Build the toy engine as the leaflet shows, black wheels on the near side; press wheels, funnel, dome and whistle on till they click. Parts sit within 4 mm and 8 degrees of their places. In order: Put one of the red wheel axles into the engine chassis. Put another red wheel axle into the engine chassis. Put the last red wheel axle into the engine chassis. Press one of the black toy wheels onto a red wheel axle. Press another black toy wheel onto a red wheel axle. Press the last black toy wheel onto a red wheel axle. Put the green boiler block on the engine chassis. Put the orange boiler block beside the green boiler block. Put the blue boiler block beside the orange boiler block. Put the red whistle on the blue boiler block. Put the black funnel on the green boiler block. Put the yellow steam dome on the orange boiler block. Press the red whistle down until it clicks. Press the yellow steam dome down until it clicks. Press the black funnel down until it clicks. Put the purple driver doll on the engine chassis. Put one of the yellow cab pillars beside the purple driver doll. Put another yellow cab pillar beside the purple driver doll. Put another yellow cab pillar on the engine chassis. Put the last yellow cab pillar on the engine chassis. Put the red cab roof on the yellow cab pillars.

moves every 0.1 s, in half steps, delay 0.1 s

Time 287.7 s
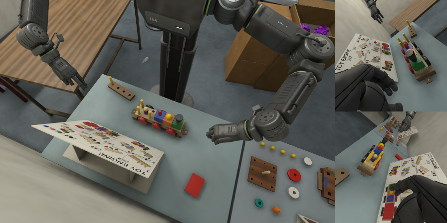C562 R412643359500600500580500440081t512490603i521588605m505588606r492533554l482533549e385588443 L554643302500600501599500487021t513477604i520444605m506444605r492466556l482467550e619588355

R518516530500488500500t500516501i499488501m500488499
R533530550500478500500t501516501i499485501m500489500
R544540566500470500500t501513500i500488500m500489500
R552548576500464500500t501513500i500489500m500488500
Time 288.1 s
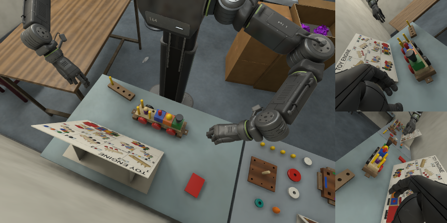C562 R416647364500600500585500447060t512504604i520576605m505578605r492534555l483533550e385588447 L554643302500600501599500487021t513477604i520444605m506444605r492466556l482467550e619588355

R556554584500460500500t500514500i500489500m500488500
R556556584500460500500t500507500i500488500m500488500
R552554579500462500500t500504500i500495500
R545550568501466498500t500502500i500495500m500495500
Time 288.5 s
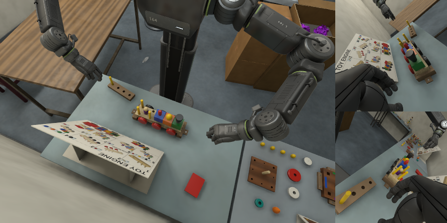C562 R424655377500600500594500466035t513517604i520564606m505565605r492534555l483533550e385589451 L554643302500600501599500487021t513477604i520444605m506444605r492466556l482467550e619588355

R539546559501472498500m500496500
R531542546501478498500t500501500m500499500
R523538533500486500500t500506499i499495499m500496499r499500499l500500499
R512528521500490500500t500499500i500499500m500499500r499500500l500499500
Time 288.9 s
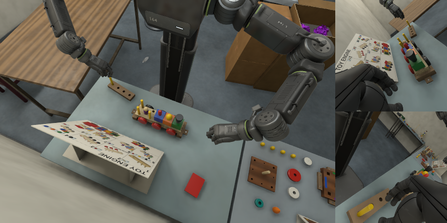C562 R432665388500600500599500485028t513519604i520559606m505560605r492534555l483533550e386592453 L554643302500600501599500487021t513477604i520444605m506444605r492466556l482467550e619588355

R506516512t500505499i500497499m500497499r500500499l500500499
Rt500499500i500502500m500501500r500500501l500499500
hold
Rt500498501
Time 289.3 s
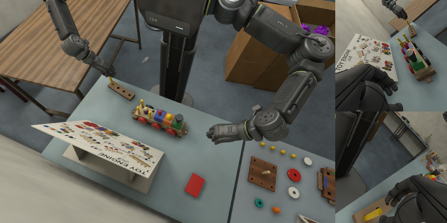C562 R433668390500600500599500488023t513522604i520557605m505558605r492534555l482533550e386592452 L554643302500600501599500487021t513477604i520444605m506444605r492466556l482467550e619588355

hold
R500506503l500501500
R500518503
R499530504
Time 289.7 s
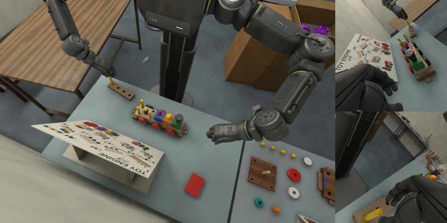C562 R434668390500600500599500488026t513520605i520559605m505559605r492534556l482533550e386592452 L554643302500600501599500487021t513477604i520444605m506444605r492466556l482467550e619588355

R499534504
R499534504
R499530504
R501522506
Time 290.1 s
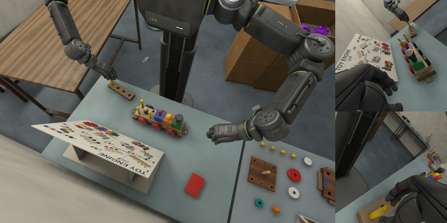C562 R433674390500600500599500488026t513520605i520559605m505559605r492534556l482533550e386595451 L554643302500600501599500487021t513477604i520444605m506444605r492466556l482467550e619588355

hold
hold
R499500502
Rt500506500i500496501m500496501
hold
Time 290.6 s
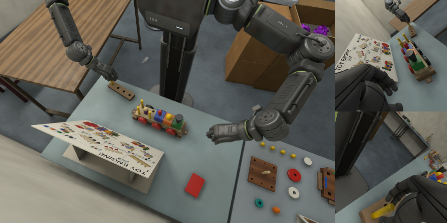C562 R433677391500600500599500488025t513521605i520558605m505558605r492534556l482533550e386596450 L554643302500600501599500487021t513477604i520444605m506444605r492466556l482467550e619588355

Rt500506500i500495500m500495500
Rt500505500i500493500m500494500
Rt500505500i500493500m500494500
Rt500505500i500494500m500495500
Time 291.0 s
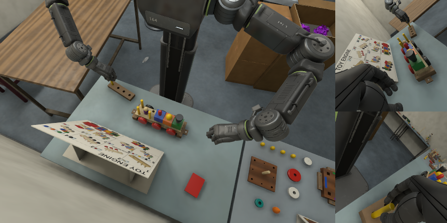C562 R433677391500600500599500488013t513527605i520552606m505552606r492534556l482533550e386596450 L554643302500600501599500487021t513477604i520444605m506444605r492466556l482467550e619588355

Rt500505500i500493500m500494500
Rt500502499i500493499m500494499
Rt500504499i500497499m500498499r500500499
Rt501510497i499497498m500497498r500500498l500500499
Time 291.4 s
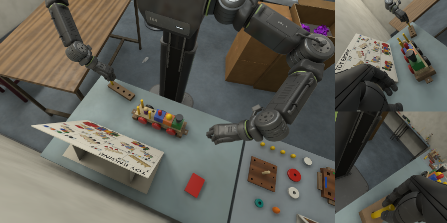C562 R433677391500600500599500488005t513528605i520545606m505547606r492534556l482533550e386596450 L554643302500600501599500487021t513477604i520444605m506444605r492466556l482467550e619588355

Rt502515495i499497498m500496497r500500497l500500498
Ri499495498l501500498
R502496501t501513495i498493497m500493496r500500498l501500498
R502488501t501512496r500500498l501501498
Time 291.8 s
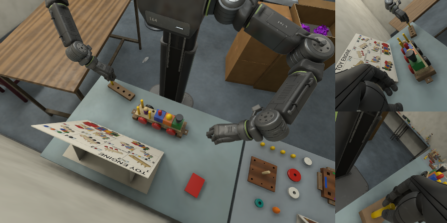C562 R433677391500600500599500488003t513532604i521547606m506549606r492534553l482533548e386596450 L554643302500600501599500487021t513477604i520444605m506444605r492466556l482467550e619588355

R500478503m499492497r500500498
R500468503r500500498l500500498
R503458500
R509450494r500500498l500500498
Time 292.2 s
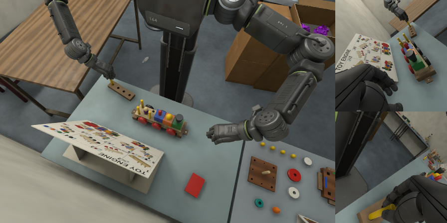C562 R433672391500600500599500488003t513531605i520546605m505548606r492534551l482534546e386594452 L554643302500600501599500487021t513477604i520444605m506444605r492466556l482467550e619588355

R528452481e496490485
R555464463e496506453
R583478446500500497500r500501498l500501499e498520423
R600484436
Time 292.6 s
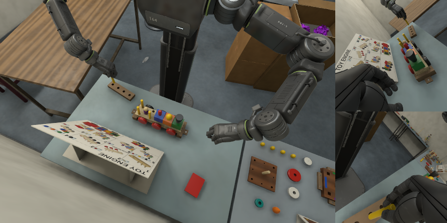C562 R440665386500600500599500488003t513531605i520546605m505548606r492534549l482534544e386593449 L554643302500600501599500487021t513477604i520444605m506444605r492466556l482467550e619588355

R607486432
R612484432
R612484432500500497500
R612484432498500496500i499494498r500501499l500500499
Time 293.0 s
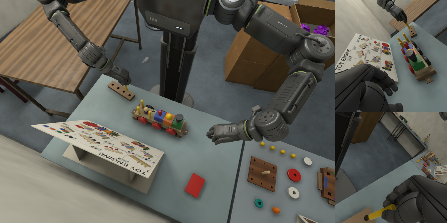C562 R459663374501600500599499488003t513531605i520546605m505548606r492535548l482535544e387599430 L554643302500600501599500487021t513477604i520444605m506444605r492466556l482467550e619588355

R610484431
R609486430e557520386
R601486430498502496500e565514391
R591488430
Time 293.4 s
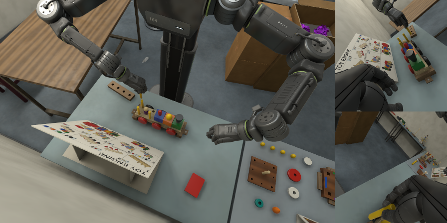C562 R480660359503600500599497488003t513531604i520546606m505548606r492536547l482535543e398605404 L554643302500600501599500487021t513477604i520444605m506444605r492466556l482467550e619588355

R573494434
R554504441
R535516454
R519526469
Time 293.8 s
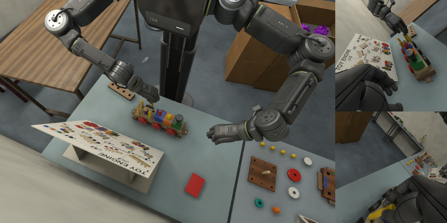C562 R491660349503600500599497488003t513531604i520546606m505548606r492536547l482535543e406606394 L554643302500600501599500487021t513477604i520444605m506444605r492466556l482467550e619588355

R508526486498500499500
hold
hold
R499500502498500499500
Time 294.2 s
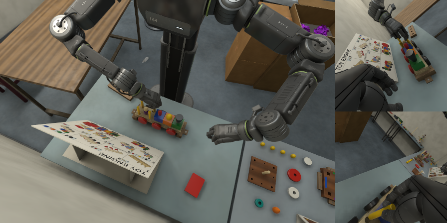C562 R493664346504600499599496488003t513531604i520546606m505548606r492536547l482535543e410609392 L554643302500600501599500487021t513477604i520444605m506444605r492466556l482467550e619588355

hold
hold
R495500507498500503500
R493500510495500507500
hold
